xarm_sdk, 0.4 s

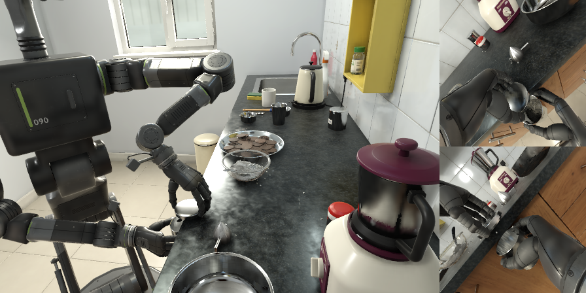R 369 216 854, 3 100 -9, 100 -3 0, 68, tips 15 6 124, 21 88 125, 4 89 125, -12 90 122, -28 89 109. L 389 228 928, 0 -1 -100, -85 -53 0, 72, tips 15 -2 124, 22 -89 125, 4 -89 125, -13 -82 121, -28 -84 109. Camera 980 -40 1410, -76 50 -42, 57 82 -6
right.set_servo_cartesian([369.1, 215.8, 853.7, 178.8, -85.0, 89.2])
right.set_gripper_position(600)
right.move_thumb(15.2, 5.8, 124.4)
right.move_index(20.6, 88.1, 125.5)
right.move_middle(3.9, 89.2, 125.4)
right.move_ring(-12.3, 89.7, 121.6)
right.move_little(-27.9, 89.4, 109.1)
left.set_servo_cartesian([388.5, 228.1, 928.1, 179.7, -0.2, -58.1])
left.set_gripper_position(634)
left.move_thumb(14.6, -2.2, 124.4)
left.move_index(21.7, -88.6, 125.4)
left.move_middle(4.2, -89.1, 125.4)
left.move_ring(-12.7, -81.9, 121.5)
left.move_little(-27.9, -83.7, 108.9)

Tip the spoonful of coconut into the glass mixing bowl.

right.set_servo_cartesian([369.2, 215.4, 853.4, 178.7, -84.9, 89.3])
right.set_gripper_position(469)
right.move_thumb(16.4, 27.7, 122.5)
right.move_index(20.3, 76.0, 125.5)
right.move_middle(4.3, 83.0, 124.2)
right.move_ring(-12.1, 86.5, 121.6)
right.move_little(-27.9, 89.6, 109.5)
left.set_servo_cartesian([360.4, 200.2, 928.2, 179.6, -0.1, -58.1])
left.set_gripper_position(505)
left.move_thumb(16.1, -33.5, 122.2)
left.move_index(20.7, -70.7, 124.3)
left.move_middle(3.8, -80.3, 124.7)
left.move_ring(-12.6, -78.5, 120.8)
